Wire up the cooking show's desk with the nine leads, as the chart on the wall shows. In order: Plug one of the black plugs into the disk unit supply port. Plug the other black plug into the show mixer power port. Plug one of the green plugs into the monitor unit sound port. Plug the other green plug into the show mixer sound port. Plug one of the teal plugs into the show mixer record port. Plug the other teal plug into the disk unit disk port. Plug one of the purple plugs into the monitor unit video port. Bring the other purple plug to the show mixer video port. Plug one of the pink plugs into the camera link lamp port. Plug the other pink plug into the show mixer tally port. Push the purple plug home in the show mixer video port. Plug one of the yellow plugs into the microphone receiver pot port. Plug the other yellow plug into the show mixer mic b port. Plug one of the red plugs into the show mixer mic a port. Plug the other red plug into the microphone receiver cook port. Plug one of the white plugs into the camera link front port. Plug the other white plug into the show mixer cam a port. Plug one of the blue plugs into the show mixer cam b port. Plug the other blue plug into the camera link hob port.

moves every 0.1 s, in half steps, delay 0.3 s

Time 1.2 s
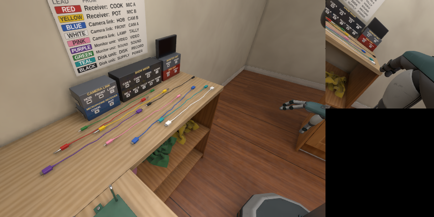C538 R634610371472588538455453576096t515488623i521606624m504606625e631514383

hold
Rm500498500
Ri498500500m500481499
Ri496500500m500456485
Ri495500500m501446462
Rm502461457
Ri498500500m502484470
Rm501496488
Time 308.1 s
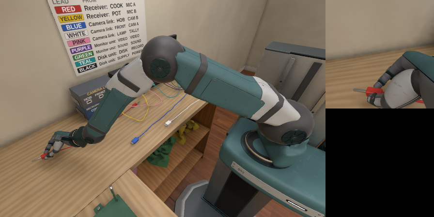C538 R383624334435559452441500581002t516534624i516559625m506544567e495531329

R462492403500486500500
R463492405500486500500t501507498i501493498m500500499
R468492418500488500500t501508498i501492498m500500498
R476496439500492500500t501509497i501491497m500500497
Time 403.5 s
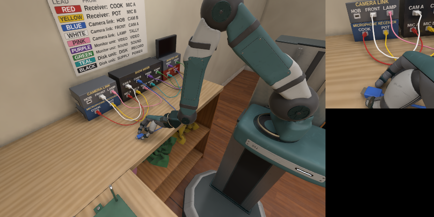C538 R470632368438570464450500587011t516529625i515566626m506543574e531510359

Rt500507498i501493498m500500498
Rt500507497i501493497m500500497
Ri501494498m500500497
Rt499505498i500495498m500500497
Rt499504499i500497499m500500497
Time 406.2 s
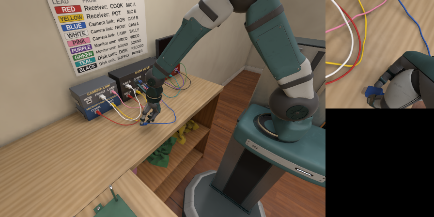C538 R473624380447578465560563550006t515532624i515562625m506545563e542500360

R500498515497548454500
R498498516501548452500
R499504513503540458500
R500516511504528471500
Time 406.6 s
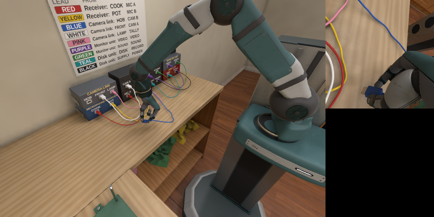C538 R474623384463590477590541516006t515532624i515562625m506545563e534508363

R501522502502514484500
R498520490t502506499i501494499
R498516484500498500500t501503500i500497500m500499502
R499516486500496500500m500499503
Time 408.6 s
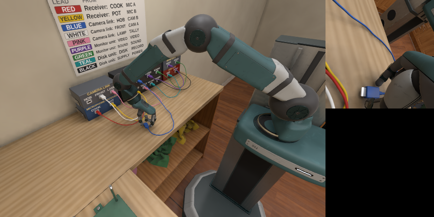C538 R474631384488598487599510488018t515524624i516570625m506544569e521525366

R500428500m500501502
R500460500
hold
hold
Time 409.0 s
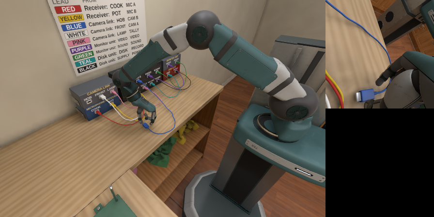C538 R475624384488598487599510488019t515523625i516570625m506543573e523522365

hold
B497500500
B487500500
B473500499
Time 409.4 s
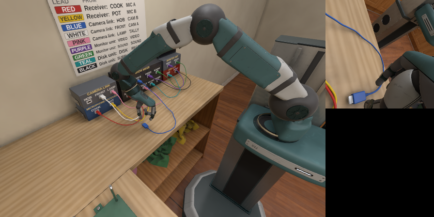C538 R474619384488598487599510488019t515523625i516570625m506544574e525520365

B459500498
B448500497
B442500497
B440500497
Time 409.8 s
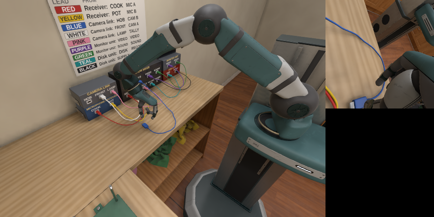C538 R478620388488599487599510488019t515522625i516570625m506544574e528520369

B441500497
B445500497
B454500497
B466500498
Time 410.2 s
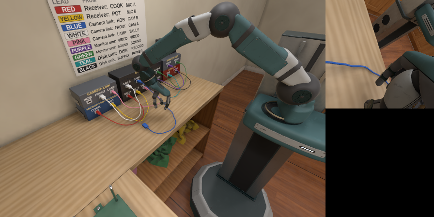C538 R494619407488598487599510487019t515523625i516570625m506544574e544520388

B479500499
hold
hold
hold
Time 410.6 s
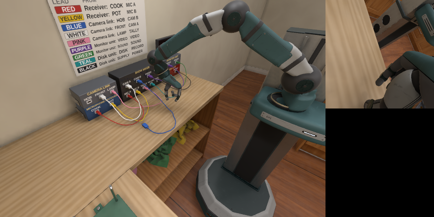C538 R508619423488598487599511487019t515523625i516570625m506544574e557520403

hold
hold
R495500493493484509500
R489502487487464520500
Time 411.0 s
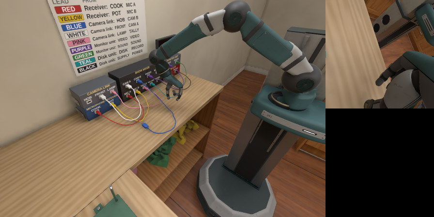C538 R509620424488598487599510487019t515523625i516570625m506544574e559520405

R485502482481448529500
R481500479482438535500
R478502476482432537500
R478502476485428534500
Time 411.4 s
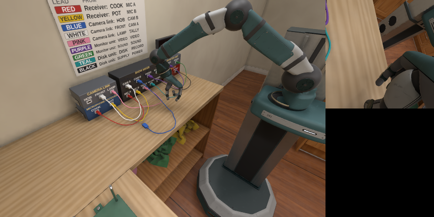C538 R508620423483597481599517498019t515523625i516570625m506544574e560518404

R476502477489426532500
R473500476492426533500
R475500475495426532500
R475500475498424529500
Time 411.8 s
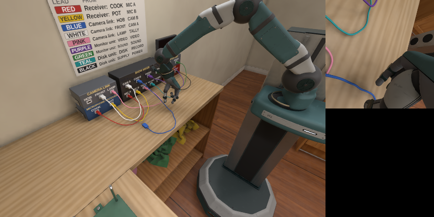C538 R503620417475587457581543540019t515523625i516570625m506544574e564511401

R473502476502424527500
R473500474505424528500
R474498472508424527500
R474498472512424525500
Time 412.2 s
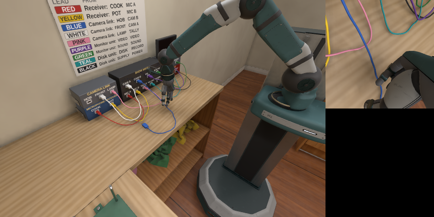C538 R497620411485580442536559572019t515523625i516570625m506544574e566508398

R474500472513424523500
R473500470518426523500
R475498469520426522500
R476498466521426522500
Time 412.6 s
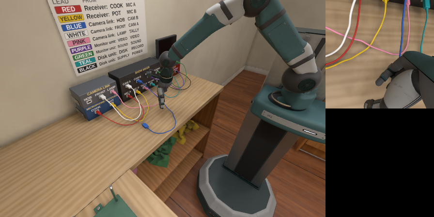C538 R492620406503582443479556580019t515523625i516570625m506544574e567506395

R476498466526426522500
R478498466528426523500
R480498465530428522500
R480500465532430522500
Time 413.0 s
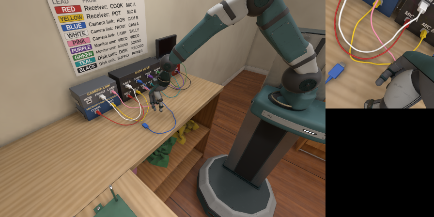C538 R487620400517591461431539561019t515523625i516570625m506544574e568505392

R480502465534432521500
R480500465537432522500
R482500464541434523500
R484502465544436524500
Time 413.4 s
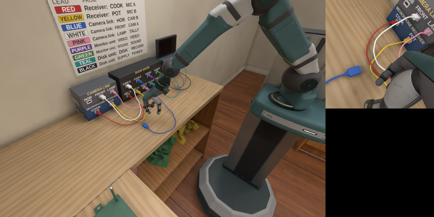C538 R482620394514599492403515520019t515523625i516570625m506544574e568504388

R484508465544438524500
R485514467546442523500
R487516473540454521500
R492516480530466516500
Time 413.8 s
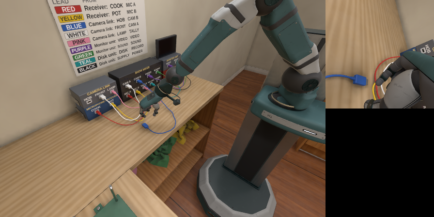C538 R477620388493597525404500473019t515523625i516570625m506544574e568504383

R496510489516482509500
hold
hold
hold
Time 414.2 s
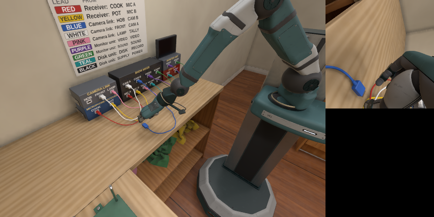C538 R474623384467584544419500441019t515523625i516570625m506544574e565506380

R501516497503498503500
R500532496506494504500
R499540496
R499536498503498501500
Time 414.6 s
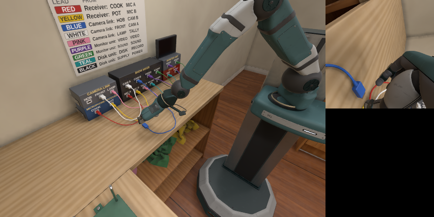C538 R473623383465582545421500439019t515523625i516570625m506544574e565507380

R500522500
Rt500506500i500496500
hold
Rt500506500i499496500
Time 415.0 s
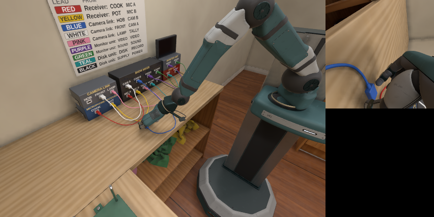C538 R473631383462580547423500437019t515523625i516570625m506544574e561511380

Rt500506500i500496500
Ri500495500
Rt500506500i500495500
Rt500502500i500499500
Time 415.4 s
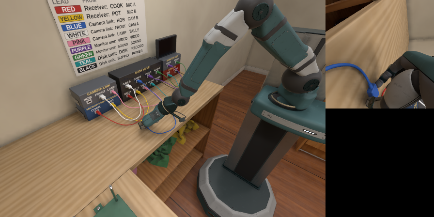C538 R473631383462580547423500437011t515528625i515566625m506544574e560512380

Rt500503499i500498499m500500499
R500500500501498502500m500500498
R502502499507494508500t501505499i501495499m500500497
R504502499515486516500
R506504498524482523500
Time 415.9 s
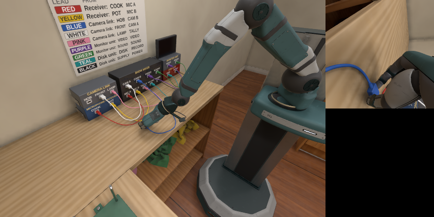C538 R473631383462580547423500437007t515531625i515564626m506544574e560512380

R506506498528480528500
R504506499525484525500
R504504500518488519500
R503502501511494511500
